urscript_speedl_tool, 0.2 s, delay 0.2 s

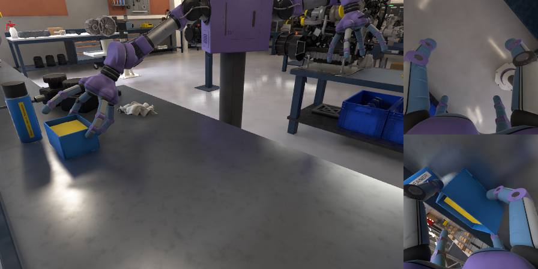R -407 328 769, -49 75 -45, 68 0 -74, 162, tips 0 -93 180, 63 0 179, 0 88 183, -109 0 179. L 697 177 1194, 18 95 -26, -71 -5 -70, 195, tips 0 110 179, 110 0 179, 0 -110 179, -110 0 179. Camera 1308, 0 43 90, 100 1 0

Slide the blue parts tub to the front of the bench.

speedl(in_tool([0.000, -0.001, 0.000, 0.00, 0.00, 0.00]), a=5) # right
rq_move(72) # right
set_thumb([0.000, 0.044, 0.001]) # right
set_index([0.000, 0.000, 0.000]) # right
set_middle([0.000, 0.000, 0.000]) # right
set_ring([0.000, 0.000, 0.000]) # right
speedl(in_tool([0.000, 0.000, 0.000, 0.00, 0.00, 0.00]), a=5) # left
rq_move(0) # left
set_thumb([0.000, 0.000, 0.000]) # left
set_index([0.000, 0.000, 0.000]) # left
set_middle([0.000, 0.000, 0.000]) # left
set_ring([0.000, 0.000, 0.000]) # left
